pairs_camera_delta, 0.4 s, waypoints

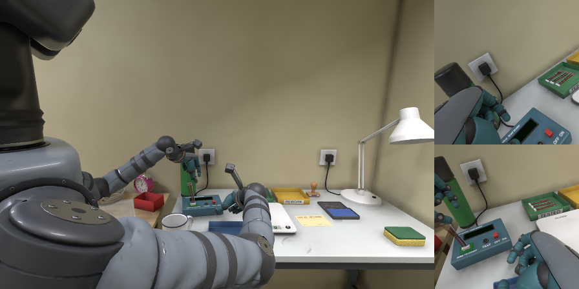R 7 229 767, -69 60 40, 42 -12 90, 14, tips 17 26 107, 17 68 108, 6 43 74, -10 40 66, -21 39 60. L -81 132 872, 28 90 34, -20 40 -90, 17, tips 15 -24 124, 15 -69 125, 6 -43 74, -10 -40 66, -21 -39 59. Camera 471, 0 -98 -20

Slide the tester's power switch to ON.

R: position x=+0 y=+0 z=+0 grip=+1 thumb thumb_x=+0 thumb_y=+0 thumb_z=+0 middle middle_x=+0 middle_y=+0 middle_z=+0 ring ring_x=+0 ring_y=+0 ring_z=+0 little little_x=+0 little_y=+0 little_z=+0 | L: position x=+22 y=+26 z=+10 rotation rx=+8.0 ry=+16.6 rz=+16.9 grip=+1 thumb thumb_x=+0 thumb_y=+0 thumb_z=+0 index index_x=+0 index_y=+0 index_z=+0 middle middle_x=+0 middle_y=+0 middle_z=+0 ring ring_x=+0 ring_y=+0 ring_z=+0 little little_x=+1 little_y=+0 little_z=-1
